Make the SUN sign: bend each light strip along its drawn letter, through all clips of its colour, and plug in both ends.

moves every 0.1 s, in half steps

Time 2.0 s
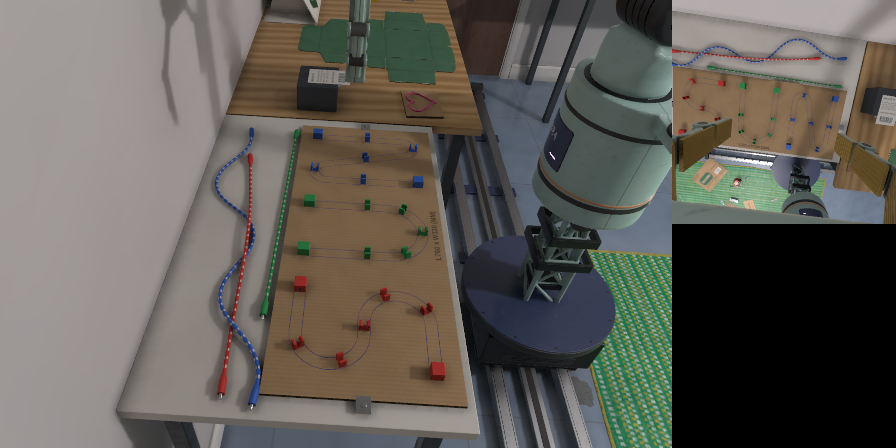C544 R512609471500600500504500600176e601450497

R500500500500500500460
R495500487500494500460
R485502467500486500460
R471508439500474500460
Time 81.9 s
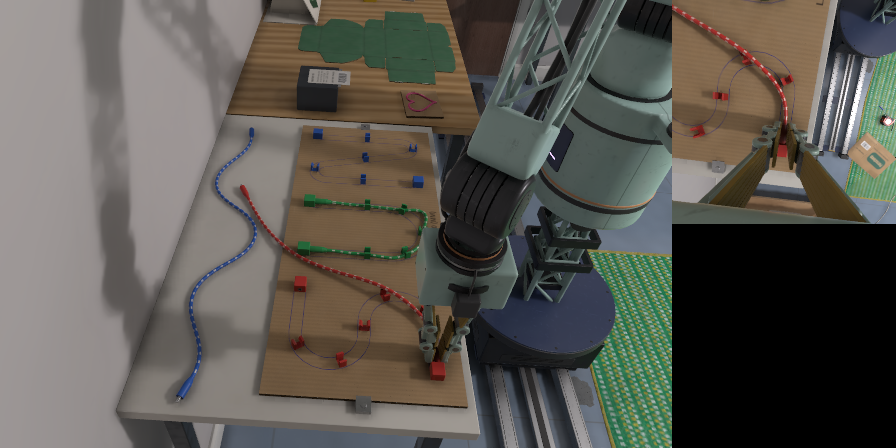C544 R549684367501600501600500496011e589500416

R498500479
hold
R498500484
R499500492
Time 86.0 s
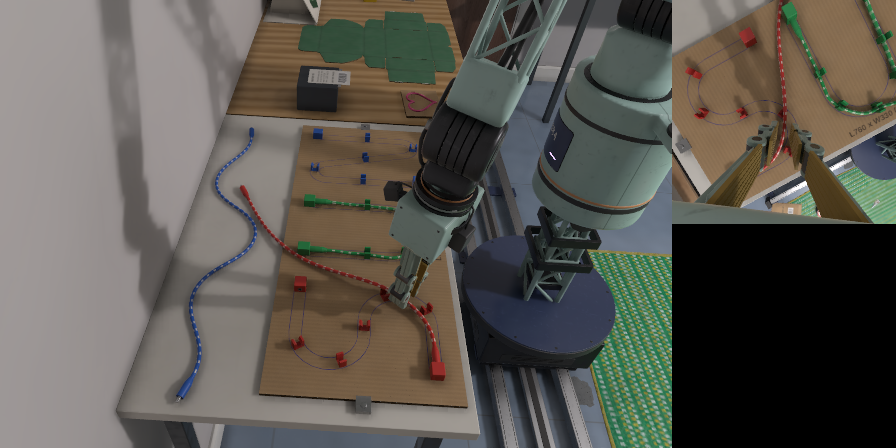C544 R537680393491599507563500578024e584492428

R500520500505500507500
R502510499504500505500
R500506500503500501477
hold
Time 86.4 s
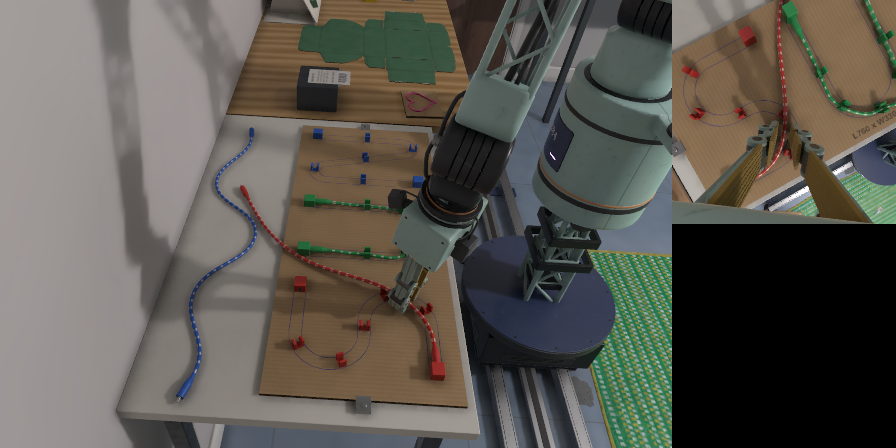C544 R538682393489599510563500578023e585494425

hold
hold
hold
hold
R500498500
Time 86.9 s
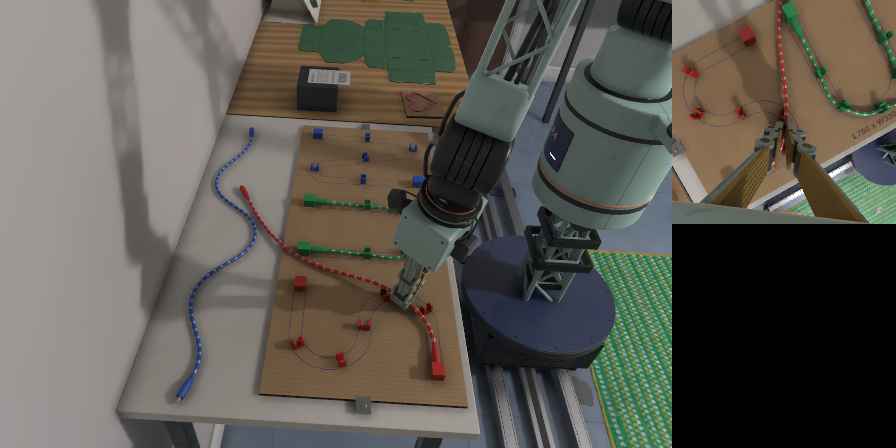C544 R538682393489599510563500578006e585494425

R500492500493500492500
R498484501487500484500
R502486504484510481500
R511494506488522486500
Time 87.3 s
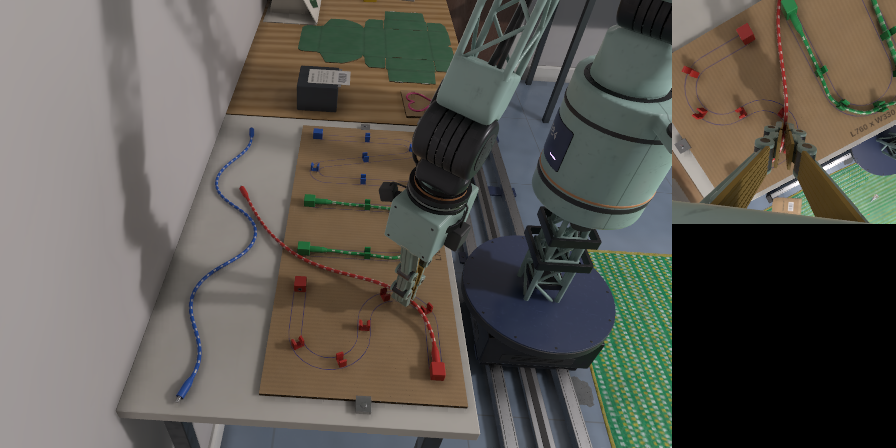C544 R538680394497600503565500576006e582492430

R523498508493538492500
R534498510497550497500
R533498508498548501500
R526500505500538500500
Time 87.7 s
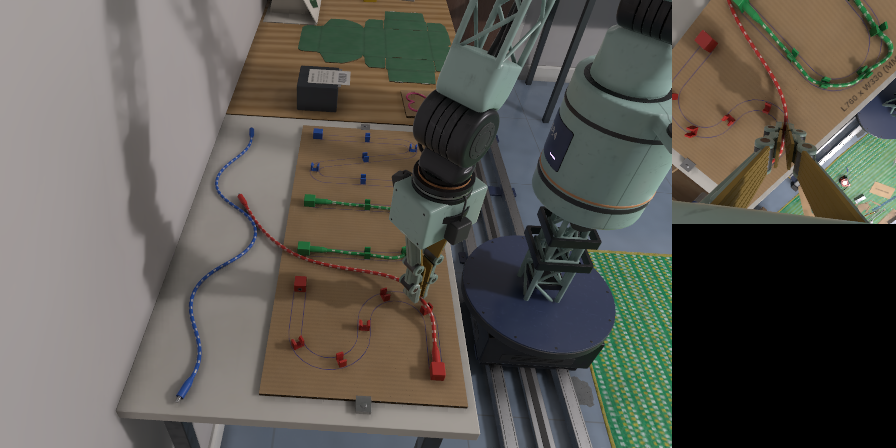C544 R543680395499600500585501553006e583490432

R514510503501522497500
R504520500
R500526500
R500522500500500500514
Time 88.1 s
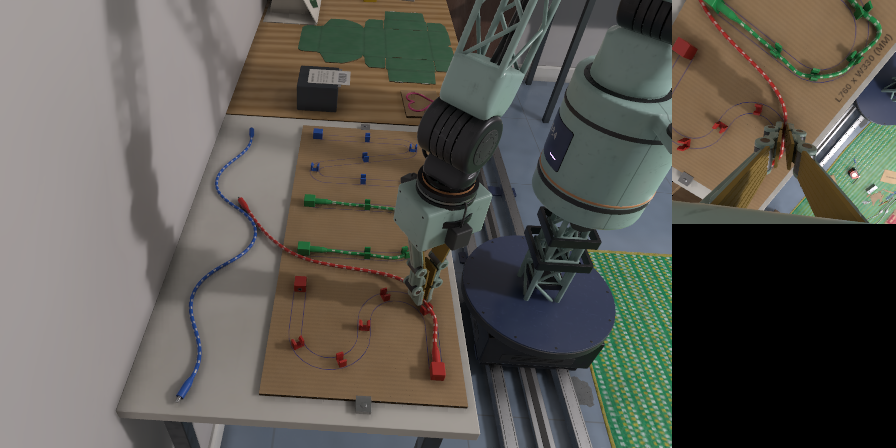C544 R545683396501600501590499544006e582492431

R500514500
hold
hold
R500500500498500501503
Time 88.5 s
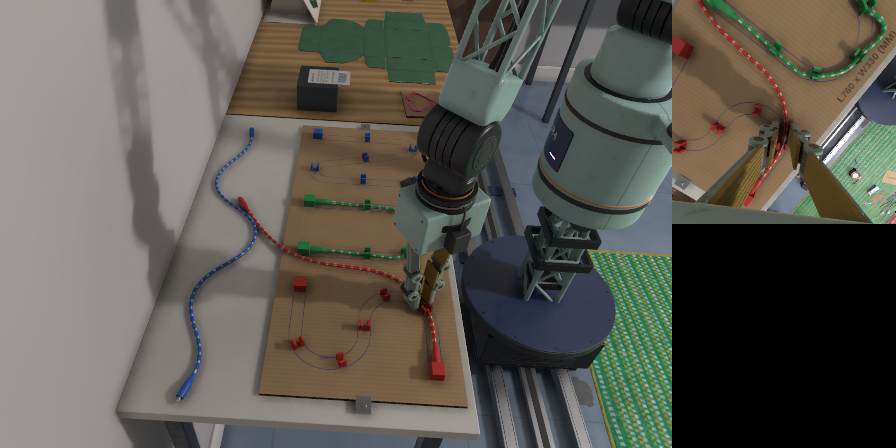C544 R545685396500600500590500544020e581493430

R500484500
R500466500
R502464499500486500500
R501480497502468499500
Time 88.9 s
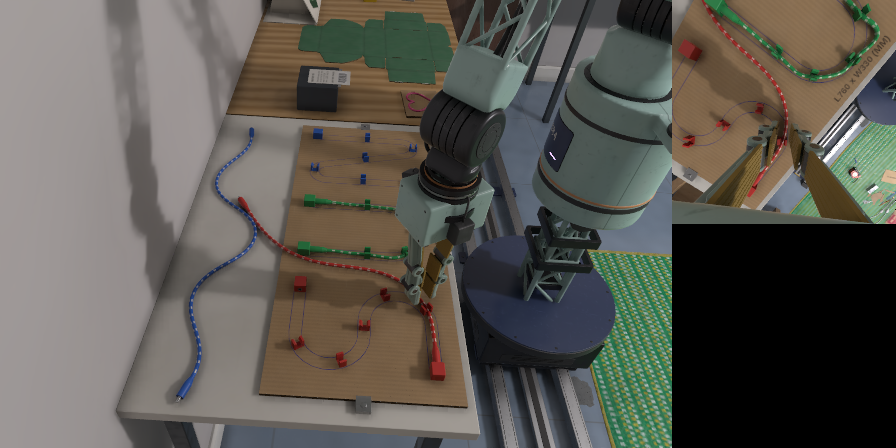C544 R545679396500600499588501547023e583489433

R501494493502444499500
R504494490500424500503
R506492489500414500500
R506494489500414500500
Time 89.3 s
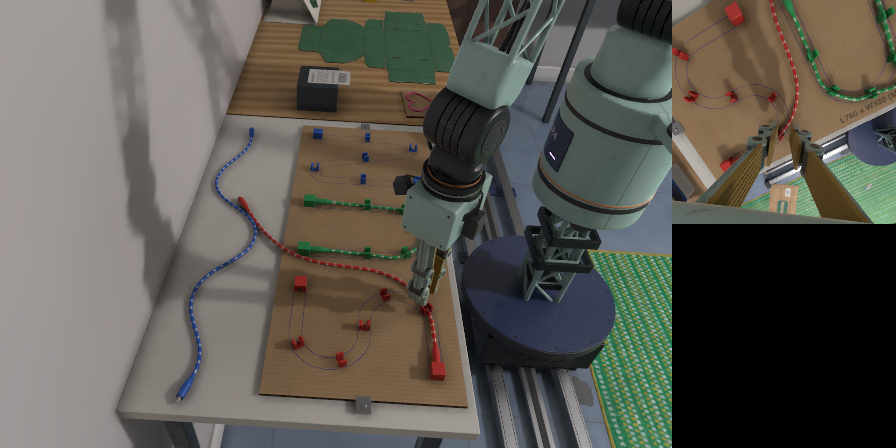C544 R546678394500600500556500583024e585488432

R505496487500414500500
R505498487500412500500
R505500487500412500500
R505504487500414500500
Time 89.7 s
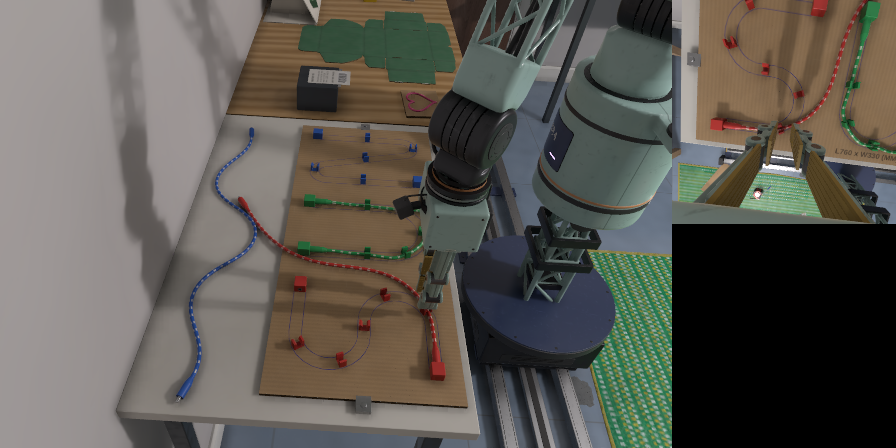C544 R547678391500600500496500600026e586489431

R504504490500428500500
R504506494500446500500
R503512497500468500500
R502522499
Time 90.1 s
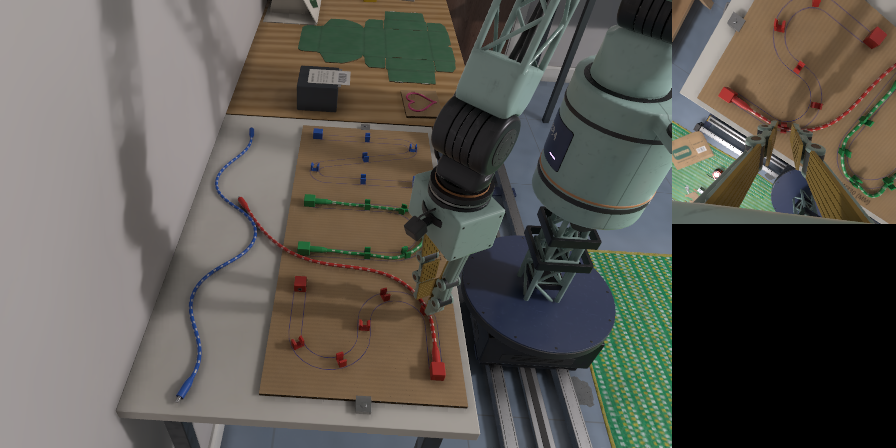C544 R548679390500600500457500590026e586490429

R500526500
R500522500
R500512500
hold
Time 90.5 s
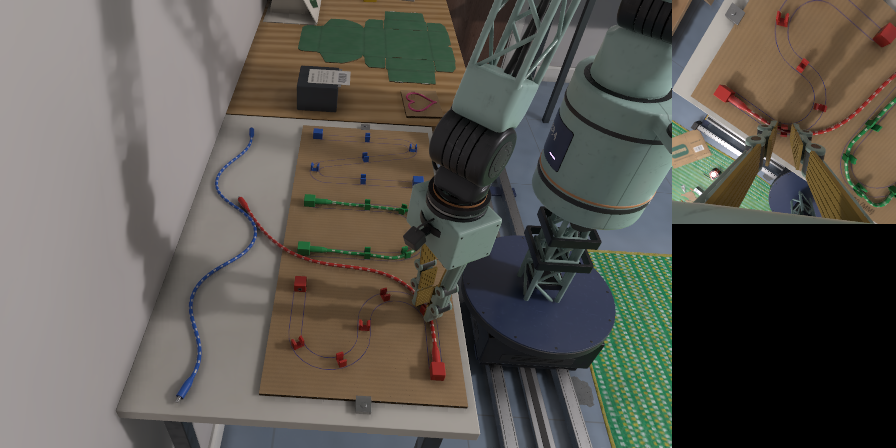C544 R548683390500600500456500590026e585493427

R500496500
R500488500
R500478500
R500470500
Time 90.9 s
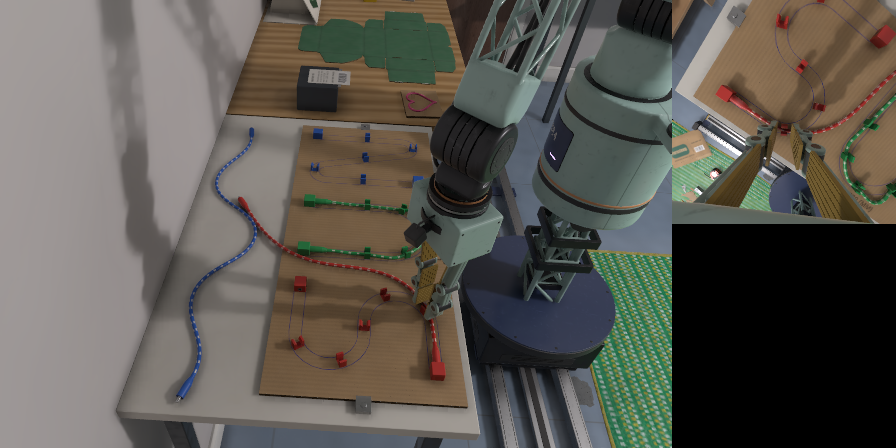C544 R548681390500600500456500590026e585491428

R500476500
hold
hold
hold
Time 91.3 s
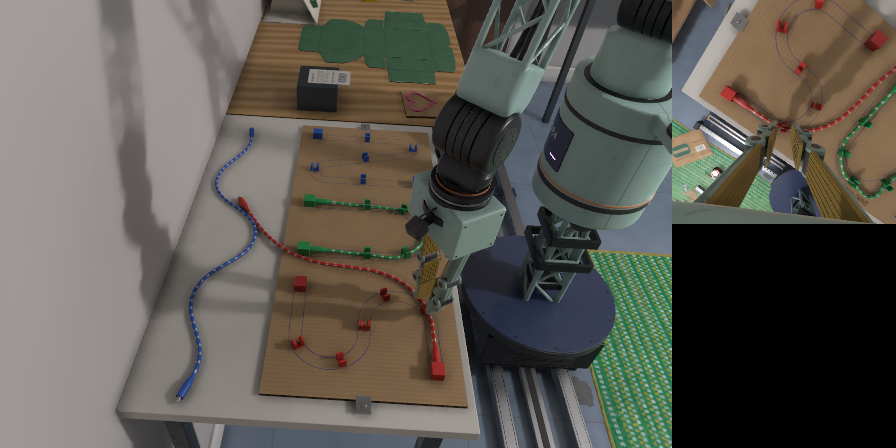C544 R548678390500600500456500590026e587489429

R488498513500514500497
R472496531500530500497
R452496552500550500497
R439496564500566500500
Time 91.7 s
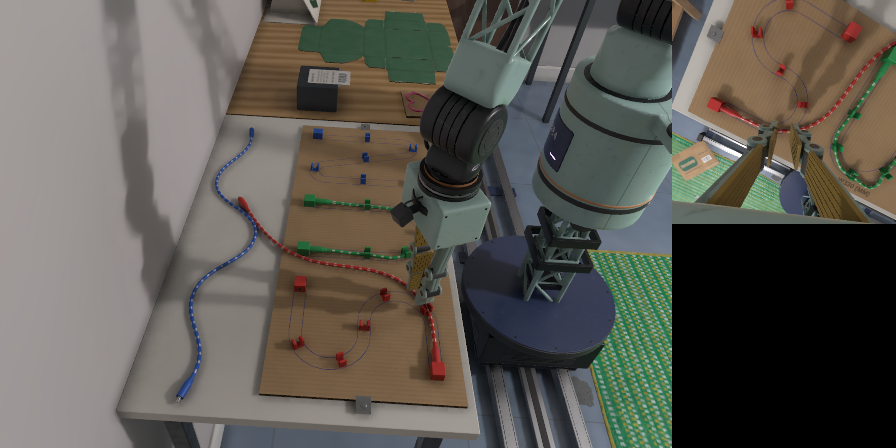C544 R544677394500600500469500595023e583488433

R434498570500572500500
R435500569500570500500
R448504558500558500500
R461506542501542502500
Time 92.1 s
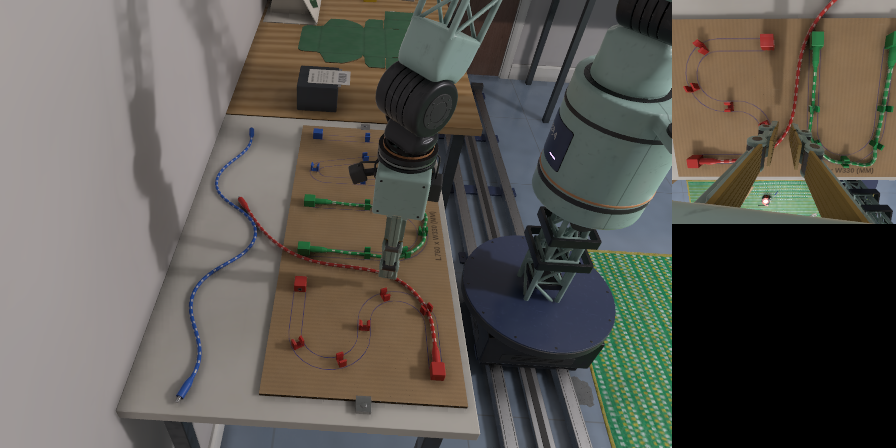C544 R530677409501600499523501597023e574489444

R480504521503522501500
R494502507503508501500
R500502500
hold
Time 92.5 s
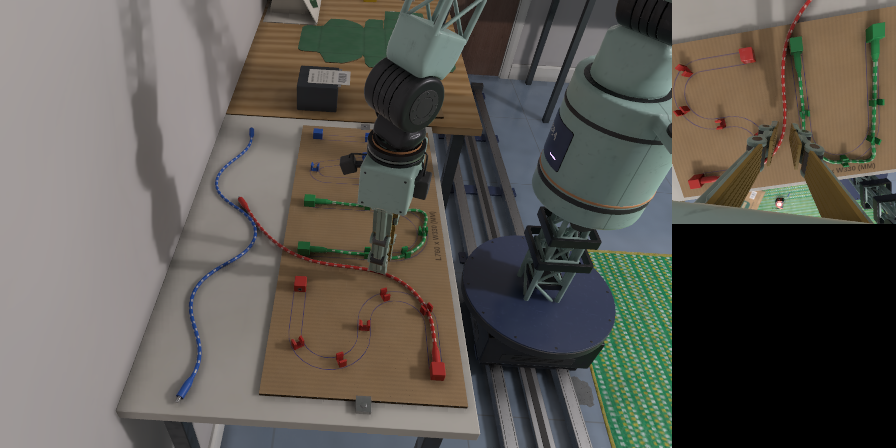C544 R528678412501600500533500594023e572489445

R500502500
R500516500
R500530500
R499536498
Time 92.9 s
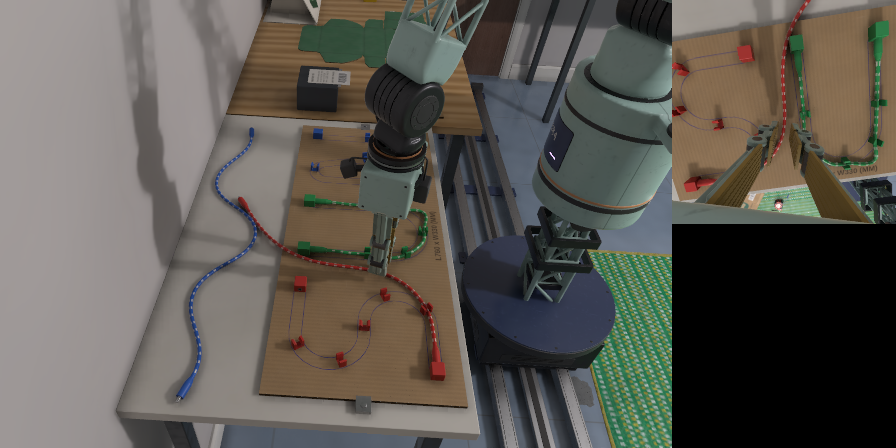C544 R528681412501600500533500595023e571492444

R499526498
R500514500
R500508500501500502477
hold
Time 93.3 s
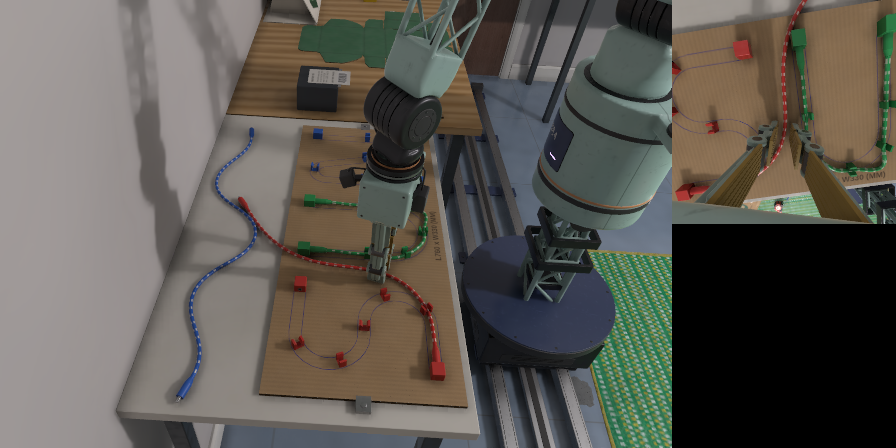C544 R527685412500600500532500595022e569494442

hold
hold
hold
hold
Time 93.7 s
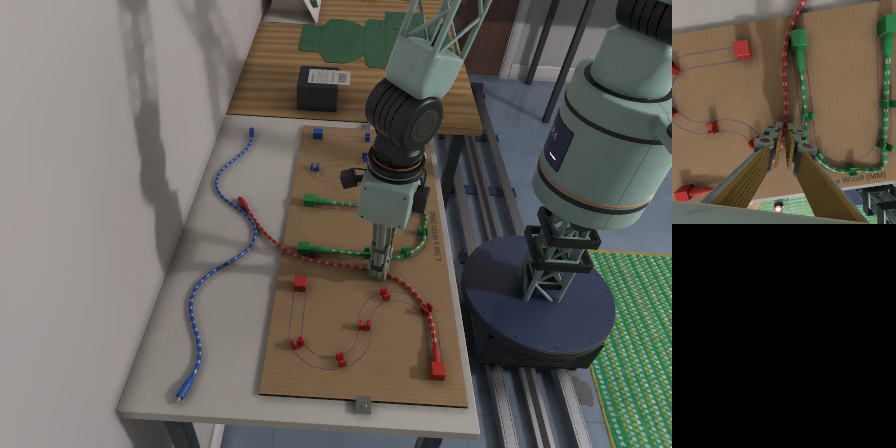C544 R527685412500600501533500595006e570494442

R500496500
R500482500
R501470497500498500500
R495472489499486498500
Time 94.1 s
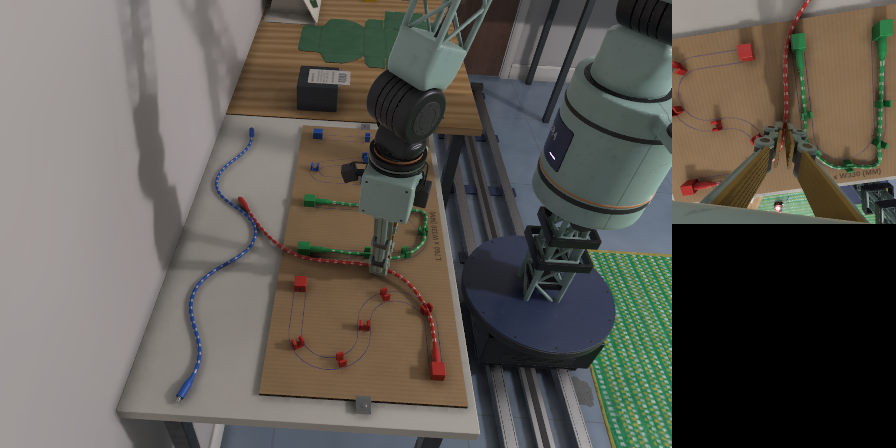C544 R528682411500600500532500595006e571492443

R486486476499468498500
R478496462500448500500
R477498449500434500500
R480500441498426501500
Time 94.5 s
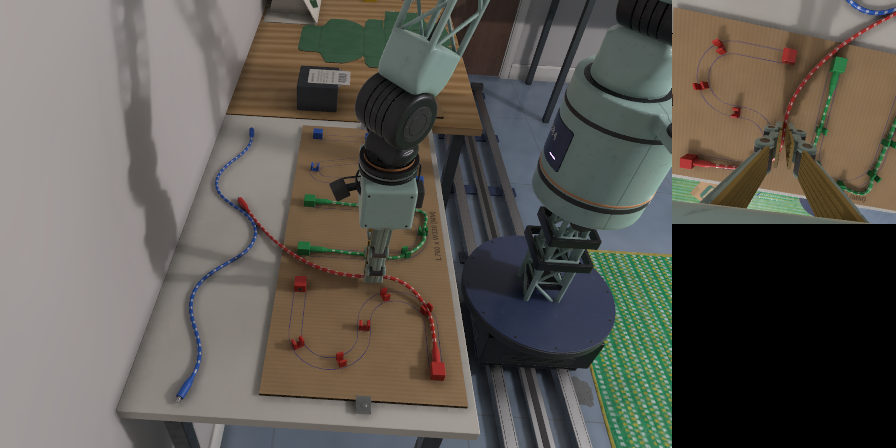C544 R523680403501600501492499600006e571494441

R485502441498428501500
R492502454498440501500
R497500467498456501500
R501510482496476502500
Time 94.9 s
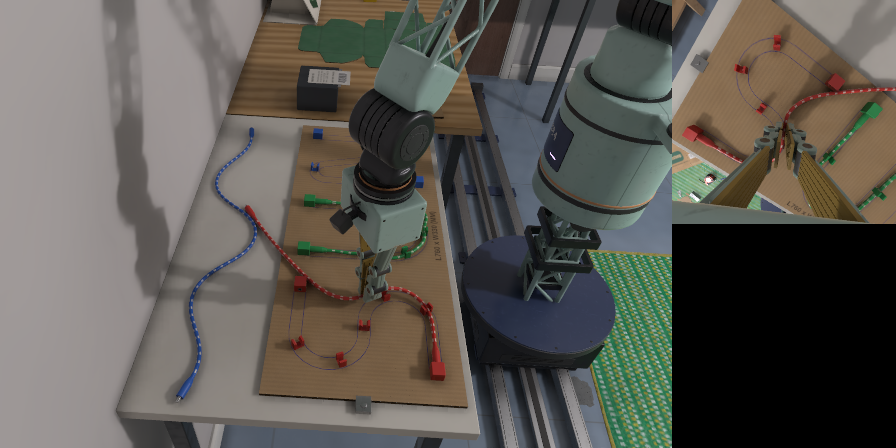C544 R522680394501600501455499589006e572497435

R501520493
R500524500498500501500
R501522502500502500500
R502514504500506500500
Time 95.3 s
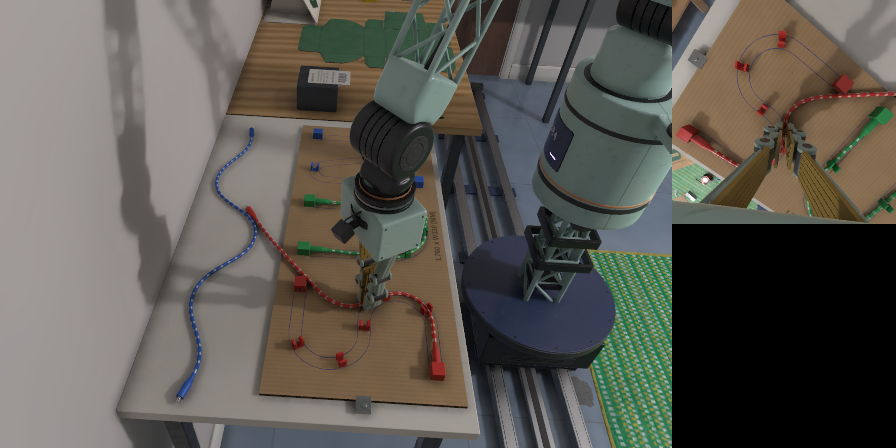C544 R522685394500600500454500589006e571500434

R504506505500510500500
R509500507500518500500
R512500508500524500500
R509500505500518500500
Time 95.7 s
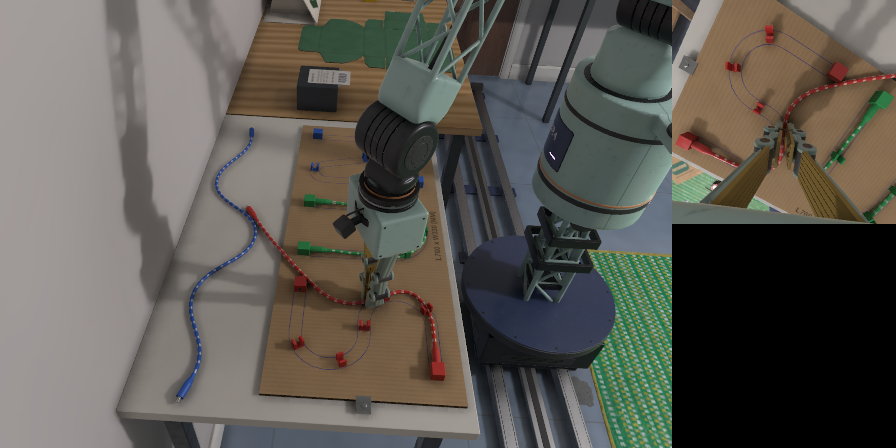C544 R524685395500600500466500594006e571499434

hold
hold
hold
hold
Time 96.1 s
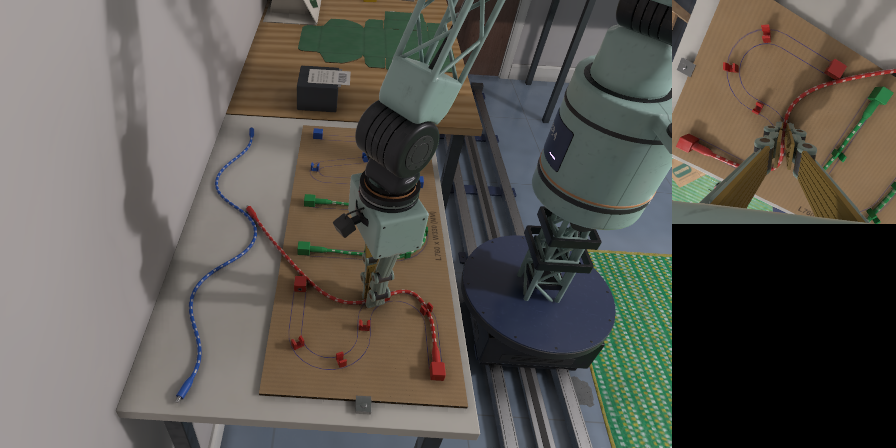C544 R524685395500600500467500595006e571499434

hold
hold
hold
R500500500500500500514
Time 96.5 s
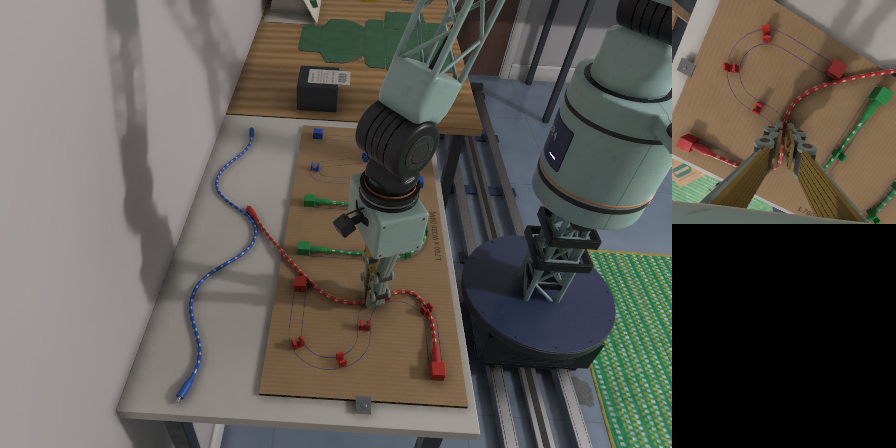C544 R524685395500600500467500595006e571499434

hold
hold
hold
R501498502500500500503
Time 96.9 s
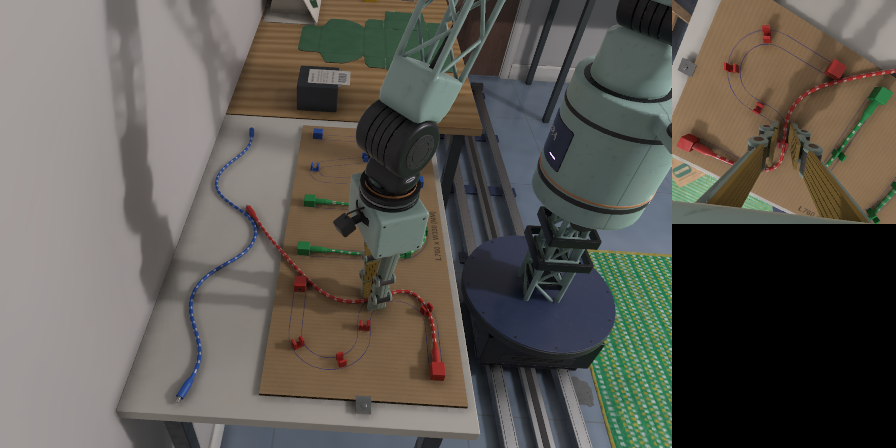C544 R524685395500600500467500595020e571499434

R500480500
R496462502500504500500
R484464502500520500500
R469480504500540500500
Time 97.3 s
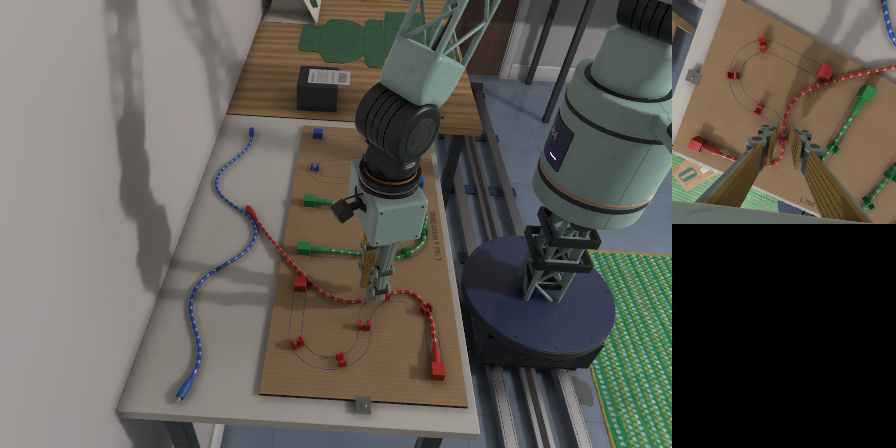C544 R522679396500600500476500597024e573495437

R448490504502564499500
R435490505500580500500
R427494506500588500500
R430500509500586500500
